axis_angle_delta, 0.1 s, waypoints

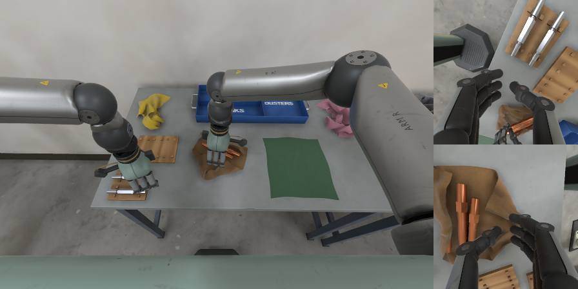R 495 -3 63, -15 4 -99, -97 19 16, 14, tips 0 -16 145, 23 15 147, 0 15 146, -23 15 146. L 379 223 130, -1 -1 -100, 93 36 -1, 12, tips 0 16 145, 23 -14 146, 0 -14 147, -23 -14 147. Base. Head 0 54. Camera 129 2 675, 58 0 -81, 0 -100 0

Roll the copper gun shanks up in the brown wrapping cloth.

right position: 2.2 1.6 -0.6; rotation: 0.02 0.36 -0.93 7.6; gripper: 1.4; thumb: 0.0 0.0 0.0; index: 0.0 -0.1 -0.1; middle: 0.0 0.0 0.0; ring: 0.0 0.0 0.0
left position: 0.0 -0.1 0.0; gripper: 1.2; thumb: 0.0 0.0 0.0; index: 0.0 0.0 0.0; middle: 0.0 0.0 0.0; ring: 0.0 0.0 0.0
base: 0.0 0.0 0.0
head: -0.1 0.0
